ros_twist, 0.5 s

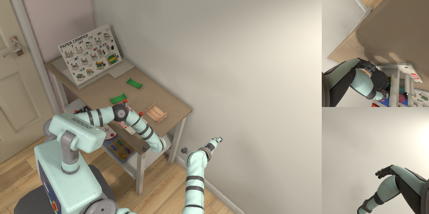R 648 -240 313, 47 7 -88, 87 13 48, 81, tips 13 -10 103, 18 89 104, 3 90 105. L 547 177 55, -19 98 2, -73 -15 67, 53, tips 13 -7 105, 20 -72 105, 5 -72 105. Base. Camera 9 -529 1363, 43 46 -78, 80 -60 9

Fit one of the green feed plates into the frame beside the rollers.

right_twist: {linear: {x: 0.000, y: 0.000, z: 0.000}, angular: {x: 0.00, y: 0.00, z: 0.00}}
right_gripper: {position: 0.081}
right_thumb: {thumb_x: 0.000, thumb_y: 0.000, thumb_z: 0.000}
right_index: {index_x: 0.000, index_y: 0.000, index_z: 0.000}
right_middle: {middle_x: 0.000, middle_y: 0.000, middle_z: 0.000}
left_twist: {linear: {x: 0.051, y: -0.039, z: 0.068}, angular: {x: -0.23, y: -0.05, z: 0.07}}
left_gripper: {position: 0.052}
left_thumb: {thumb_x: 0.000, thumb_y: 0.000, thumb_z: 0.000}
left_index: {index_x: 0.000, index_y: 0.000, index_z: 0.000}
left_middle: {middle_x: 0.000, middle_y: 0.000, middle_z: 0.000}
cmd_vel: {linear: {x: 0.000, y: 0.000}, angular: {z: 0.000}}
